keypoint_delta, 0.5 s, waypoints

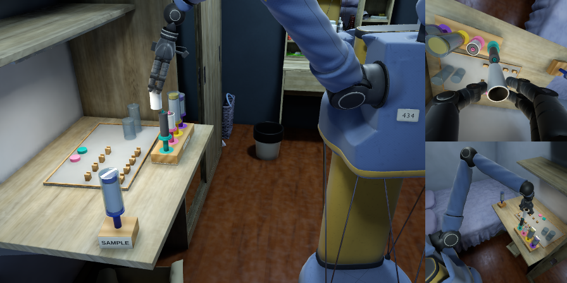R -220 471 1314, -32 94 -10, 7 -8 -99, 35, tips 0 -29 176, 15 29 178, -15 29 178. Base. Camera 1658, -1 48 88, 100 2 0

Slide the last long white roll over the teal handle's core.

R516521507509502481506503510t500503499i500498499m500498499 B500500500
